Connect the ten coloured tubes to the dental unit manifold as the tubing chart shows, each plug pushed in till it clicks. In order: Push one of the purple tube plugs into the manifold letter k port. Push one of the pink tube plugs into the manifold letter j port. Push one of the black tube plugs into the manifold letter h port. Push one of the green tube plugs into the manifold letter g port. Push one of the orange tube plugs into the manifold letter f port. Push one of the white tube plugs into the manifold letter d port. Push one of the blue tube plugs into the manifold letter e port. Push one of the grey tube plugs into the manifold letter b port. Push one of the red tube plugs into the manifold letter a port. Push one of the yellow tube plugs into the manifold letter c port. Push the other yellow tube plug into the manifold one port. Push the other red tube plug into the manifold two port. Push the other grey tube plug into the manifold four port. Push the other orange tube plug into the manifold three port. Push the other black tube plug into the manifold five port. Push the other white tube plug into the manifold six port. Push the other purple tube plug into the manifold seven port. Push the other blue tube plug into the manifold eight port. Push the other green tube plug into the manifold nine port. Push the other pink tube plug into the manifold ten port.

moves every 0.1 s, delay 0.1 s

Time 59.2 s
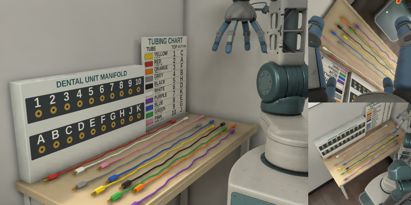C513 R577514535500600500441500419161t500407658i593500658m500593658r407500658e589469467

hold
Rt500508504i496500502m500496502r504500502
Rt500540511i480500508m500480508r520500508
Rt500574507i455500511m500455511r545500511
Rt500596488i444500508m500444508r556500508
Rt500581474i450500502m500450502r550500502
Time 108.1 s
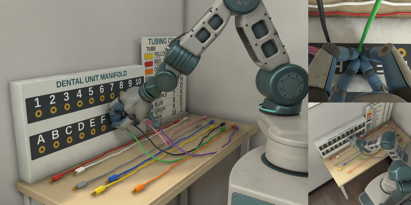C513 R468572498435560546424444466005t500485655i514500656m500509652r492500652e554478461

R495498504502500503500
hold
R494498505
R495499504t500518490i472500481m500480486r520500486
R498499502t500507495i486500491m500494495r506500495
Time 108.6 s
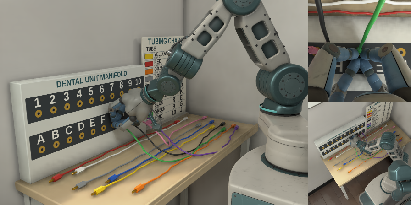C513 R468572498434559546425443466005t500485655i514500656m500509652r492500652e554478461

R499500500t500495501i504500500m500510503r490500503
R501500500t500490502i511500502m500516505r484500505
R502501498t500490503i512500502
R503500498t500491502i512500502m500514505r486500505
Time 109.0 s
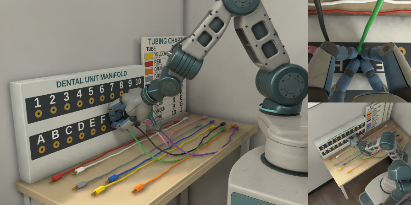C513 R468572497433558547426443466019t500478657i520500656m500516654r485500654e554478460

R504497497t500497501i506500501m500512504r487500504
R506494495t500501500i501500501m500511504r488500504
R512491488500497500500i498500500r491500503
R519488477501493499500m500501500r498500500
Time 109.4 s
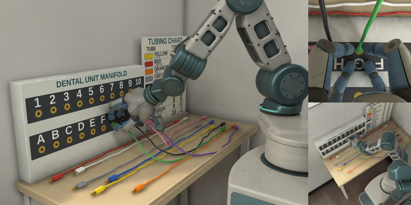C513 R471570495433558547426442465036t500474658i528500658m500529659r471500658e558477459

R524486467501486499500m500497499r503500499
R524488461502478498500m500496499r505500499e548488502
R522492457502471497500m500497499r504500499e550491505
R520495454501467496500e546493506
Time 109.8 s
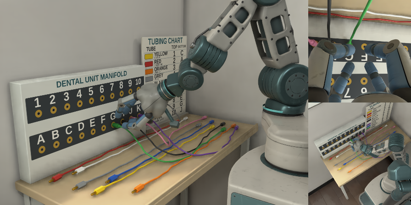C513 R480565481425558531435445447033t500475658i526500658m500527658r473500658e576472459

R517498451501465496500e534496505
R514501450501465496500e521500504
R512504450501465496500e507502505
R510507451500465496500
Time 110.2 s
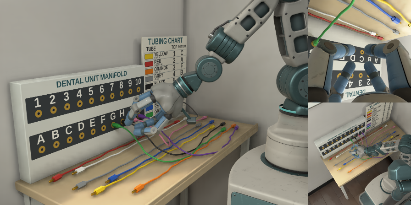C513 R487565460422563495464450421032t500475658i526500658m500526658r474500657e585471460

R509512453499465495500
R508518454499464495500
R506525460499466495500
R504531468499468495500
